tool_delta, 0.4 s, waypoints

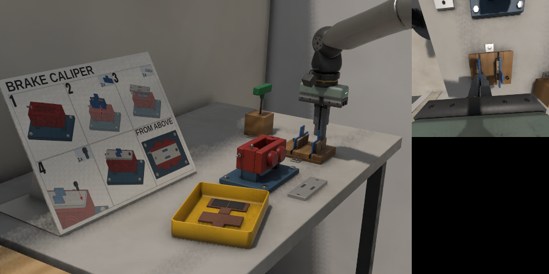R 304 454 1497, 0 100 0, -85 0 53, 3. Camera 524, 1 31 95, 100 -4 0

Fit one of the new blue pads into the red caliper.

R508501465500500489497
